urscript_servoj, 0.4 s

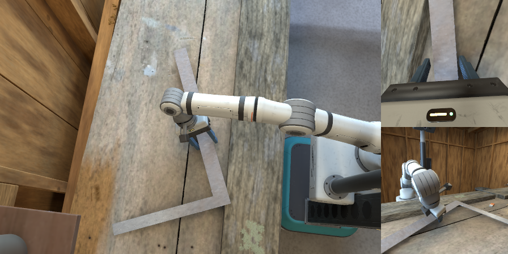R joints -87 66 34 21 112 74, 16 637 30, -35 -51 -78, -36 85 -40, 60. Torso joints 397. Camera -227 649 1175, 25 4 -97, 11 -99 -1
servoj([-1.5241, 1.1569, 0.5936, 0.3641, 1.9627, 1.2831])
rq_move(115)
set_torso([0.397])

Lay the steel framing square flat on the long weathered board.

servoj([-1.5242, 1.1590, 0.5904, 0.3642, 1.9642, 1.2836])
rq_move(169)
